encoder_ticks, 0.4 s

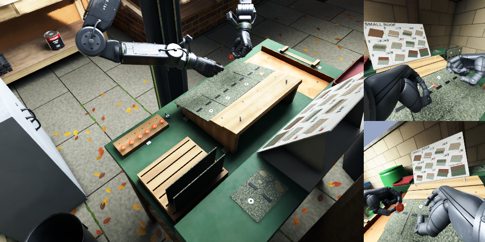R joints 15 57 -72 121 -36 -18 145, 344 -55 1007, -1 86 -52, 100 0 0, 14, tips 14 20 91, 14 58 92, 5 36 62, -9 34 55, -18 33 50. L joints -5 39 -41 124 24 -36 53, 351 32 1000, -7 -65 -76, -98 18 -7, 0, tips 16 -32 91, 16 -43 92, 5 -37 53, -8 -36 47, -19 -35 43. Torso joints 926. Base. Camera 899 -661 1625, -53 37 -76, 64 76 -8
2220,2698,1234,3422,1640,1845,3696,14,14,20,91,14,58,92,5,36,62,-9,34,55,-18,33,50,1996,2494,1587,3453,2323,1635,2654,0,16,-32,91,16,-43,92,5,-37,53,-8,-36,47,-19,-35,43,926,0,0,2048

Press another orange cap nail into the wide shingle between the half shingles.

2220,2697,1234,3421,1640,1846,3696,14,14,21,92,14,58,92,5,36,63,-9,34,56,-17,33,50,1922,2370,1606,3364,2307,1766,2707,0,16,-37,88,17,-37,88,5,-37,54,-9,-36,48,-18,-35,43,926,0,0,2048
